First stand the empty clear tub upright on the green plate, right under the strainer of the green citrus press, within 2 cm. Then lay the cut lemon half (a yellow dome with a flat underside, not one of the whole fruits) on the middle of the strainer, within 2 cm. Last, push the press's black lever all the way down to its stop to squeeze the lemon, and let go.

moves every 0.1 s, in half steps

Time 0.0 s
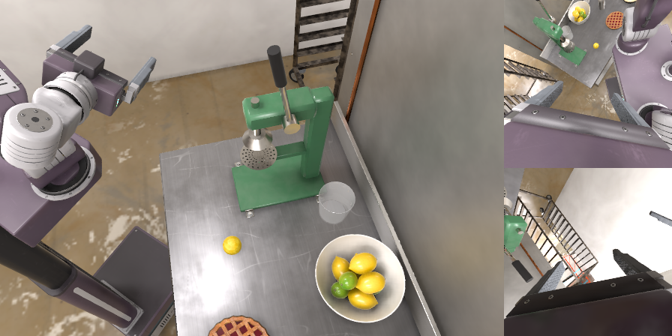C559 R435616386515529595413459526110e380584364 L366620433542590488420530448110e294585404

R500500503 L500500503
R500502503 L500504503
R499512501e500512500 L500512503e500512500
R499524501e500526500 L499524501e500526500
R500536503e500538500 L499536501e500538500
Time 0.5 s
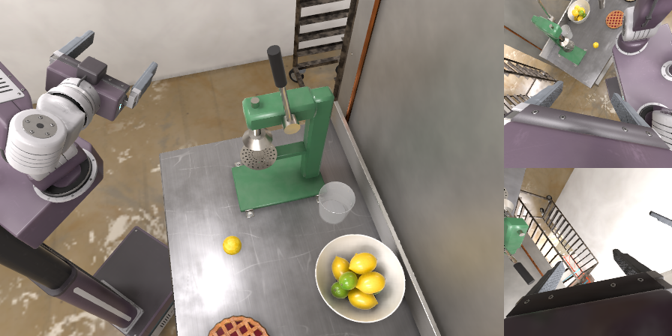C559 R435620386515529595413459526110e380586364 L366624433542590488420530448110e294587404

R500546503e500542500 L500546503e499542499
R500554503e501544499 L500552503e497544497
R500548503e500544500 L500548503e499544499
R500544503e500544500 L499546501e499544499
R499542501e500544500 L499544501e500544500
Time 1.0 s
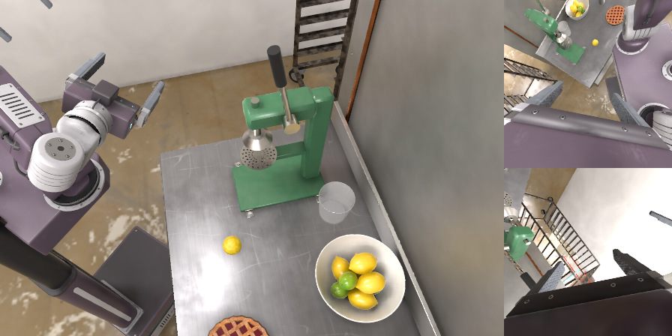C559 R435633386514529595413459526110e380598364 L366637433542590488420530448110e293599403

R499544501e500544500 L500544503e500544500
R500542503e500544500 L500542503e501544501
R500542503e500544500 L500542503e500544500
R500542503e500544500 L499542501e500544500
R499544501e500544500 L499544501e500544500
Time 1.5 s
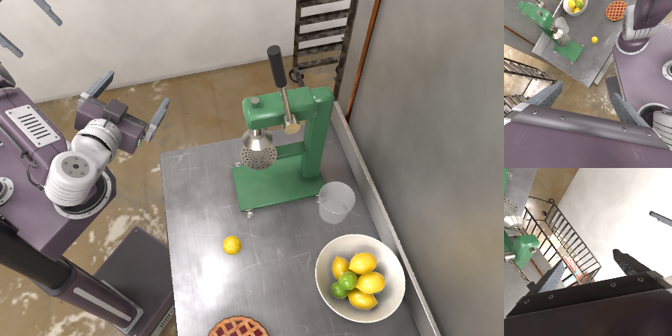C559 R435644386514529595413459526110e380609364 L366649433542590488420530448110e293610403

R499542501e500544500 L500542503e500544500
R500542503e500544500 L500542503e500542500
R500542503e500542500 L500542503e500542500
R500540503e500542500 L499540501e500542500
R499534501e499542501 L499536501e501542501
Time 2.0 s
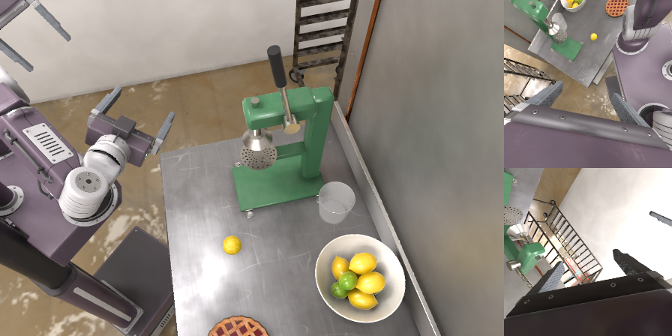C559 R435655386514529595413459526110e380620364 L366660433542590488420530448110e293622403

R499526501e497540503 L500526503e504538504
R500514503e499524501 L500514503e504524504
R500504503
hold
hold
hold
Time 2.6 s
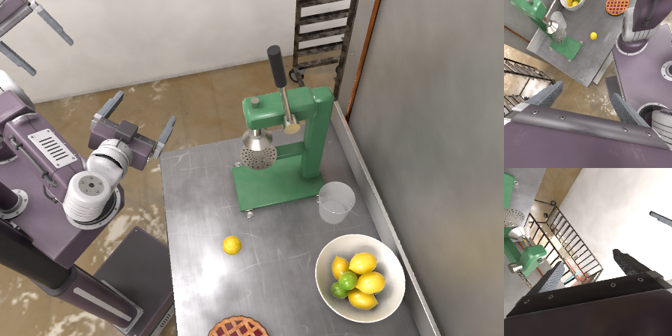C559 R435658386515529595413459526110e380626364 L366662433542590488420530448110e294627404

R506510503496498496500
R516520503490496491500
R527534503482492484500
R536546502476488479500
R540554501473488476500
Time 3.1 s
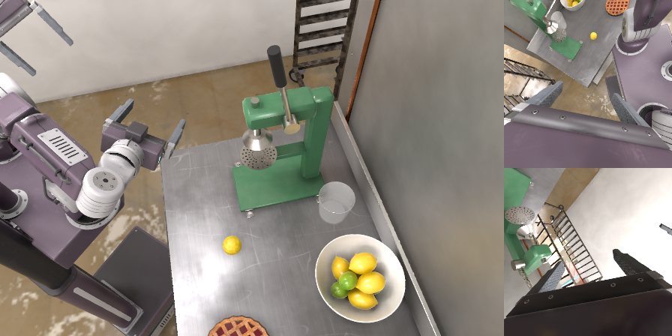C559 R440665387512538592407471525110e382626362 L366662433542590488420531448110e294627404

R541556502473488476500
R541554502473488476500
R541554502473486473500
R541554499473486473500
R541554499472486475500
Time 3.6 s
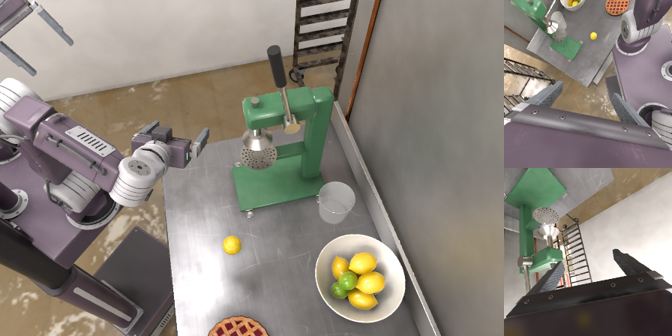C559 R451679386512556582401498515110e388626359 L366662433542590488420531448110e294627404

R541552499472486475500
R541552499473486476500
R541552499472486477500
R541552499472486477500
R541550499472484475500
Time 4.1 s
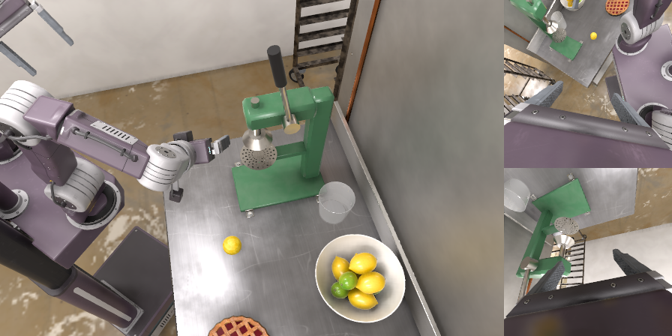C559 R462693386514572568402520499110e394627358 L367662433542590488420531448110e294627404

R542552498473484476500
R542550498473484476500
R542550498472484477500
R542550498472482477500
R541550496472482477500
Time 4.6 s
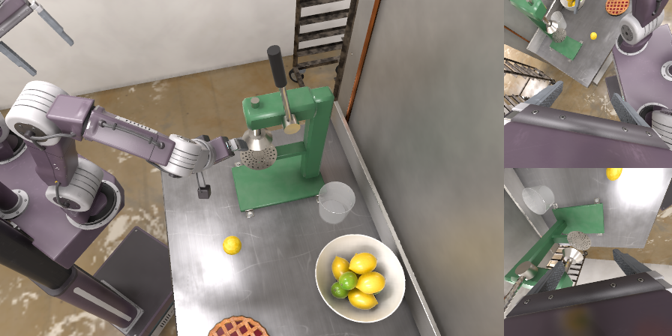C559 R474707385520583552410537476110e401628359 L367662433542590488420531448110e294627404

R540548498473482476500
R541546499475482477500
R541548499473480479500
R541548496472480477500
R541548496472480477500
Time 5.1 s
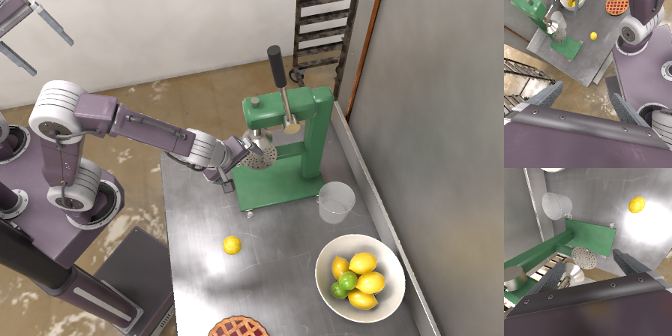C559 R485720384529589536425544451110e408630361 L367662433542590488420530448110e294627404

R541546496473482479500
R542546498473480479500
R541546499473480479500
R540544498473480479500
R540544498475478480500
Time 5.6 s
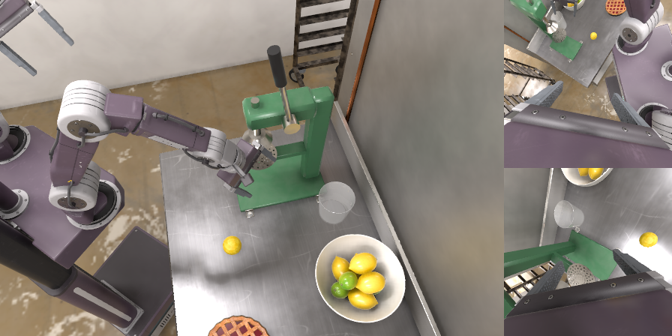C559 R496733384540589521444541428110e417635365 L367663433542590488420530448110e294627404

R540544498475478480500
R541544496476478479500
R540544498476478479500
R540546498476478479500
R540544498476476479500
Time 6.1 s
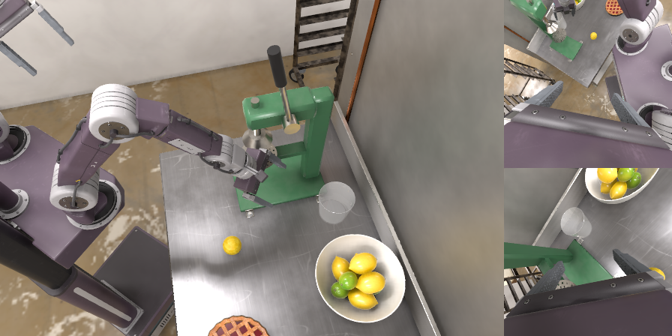C559 R507745383552585511468531411110e428642369 L367663433542590488420530448110e294627404

R540544498476476479500
R540544498478476477500
R538544499478476477500
R538544499480474477500
R538544499480474477500
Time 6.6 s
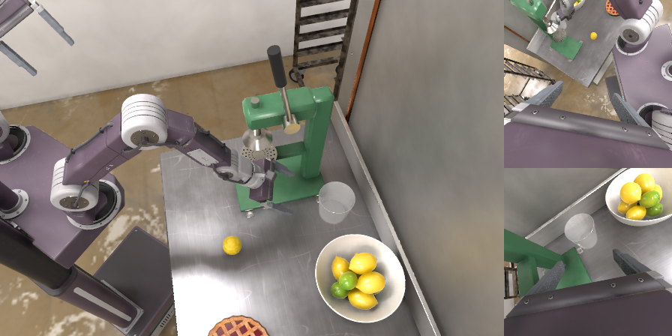C559 R518757383565576508494515401110e438653371 L367663433542590488420530448110e294627404

R535544499480476477500
R534540498483478477500
R525532499488482481500
R517520499491488486500
R506510500
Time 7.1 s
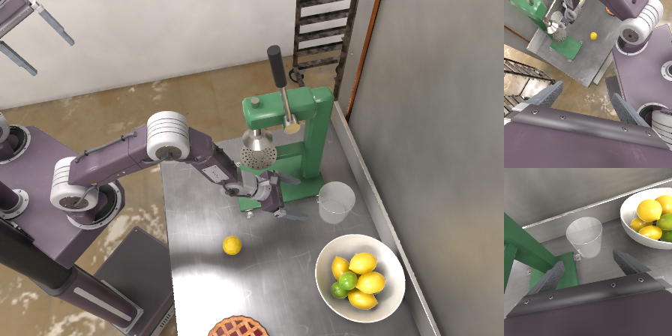C559 R526767383575565511514501401110e447666371 L367663433542590488420530448110e294627404

hold
R497498500499500499500
hold
hold
hold
hold
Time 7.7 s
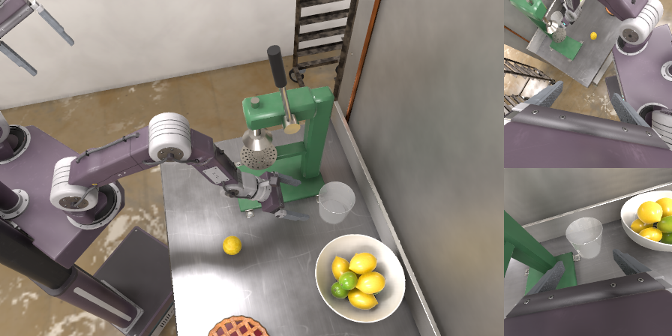C559 R527768383576564511514500401110e447667371 L367663433542590488420530448110e294627404

hold
R496494502
hold
hold
hold
R513510501
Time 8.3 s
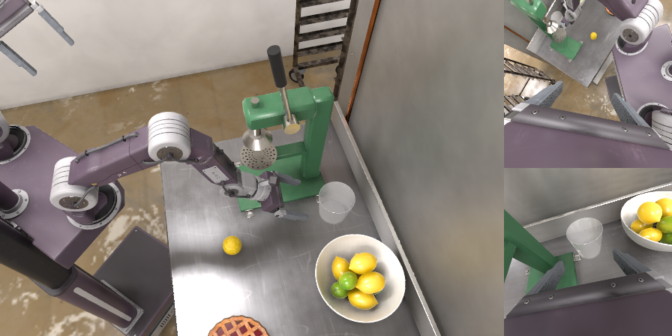C559 R526767383576564511514500401110e447666371 L367663433542590488420530448110e294627404

R529524504
R550542507
R566552511
R573560512
R571558510
